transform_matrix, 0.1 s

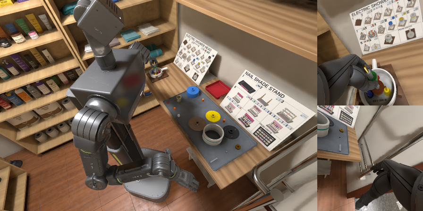R 380 -199 139, 0 0 -100, 100 0 0, 81, tips 13 -10 103, 18 89 104, 3 90 105, -11 90 102, -24 88 86. L -44 691 107, 30 -16 -94, -49 -87 -1, 15, tips 13 -21 104, 13 -59 105, 5 -38 53, -8 -36 47, -19 -35 43. Base. Camera 399 -407 925, -26 60 -75, 96 27 -11
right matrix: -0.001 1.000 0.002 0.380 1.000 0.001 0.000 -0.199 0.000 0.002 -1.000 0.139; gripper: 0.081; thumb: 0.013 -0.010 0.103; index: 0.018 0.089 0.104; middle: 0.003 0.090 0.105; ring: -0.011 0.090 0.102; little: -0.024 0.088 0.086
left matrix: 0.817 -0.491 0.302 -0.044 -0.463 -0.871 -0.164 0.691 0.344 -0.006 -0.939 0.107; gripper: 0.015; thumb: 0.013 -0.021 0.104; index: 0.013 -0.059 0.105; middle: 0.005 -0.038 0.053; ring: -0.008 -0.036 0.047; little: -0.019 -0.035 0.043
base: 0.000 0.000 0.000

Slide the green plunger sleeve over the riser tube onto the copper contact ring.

right matrix: -0.001 1.000 0.001 0.380 1.000 0.001 -0.001 -0.199 -0.001 0.001 -1.000 0.139
left matrix: 0.819 -0.490 0.298 -0.043 -0.463 -0.872 -0.161 0.691 0.339 -0.006 -0.941 0.069; gripper: 0.000; thumb: 0.013 -0.030 0.102; index: 0.014 -0.050 0.103; little: -0.018 -0.035 0.043
